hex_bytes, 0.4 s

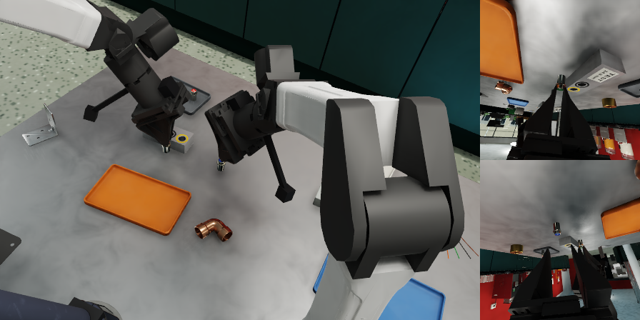R 44 553 526, -47 74 48, -69 3 -73, 38. L -87 578 574, 56 82 -10, 19 -1 98, 13. Camera 624, 8 73 68, 99 -11 0

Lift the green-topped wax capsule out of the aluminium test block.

8008008008008008007DD85A8008877F87F87FBE56
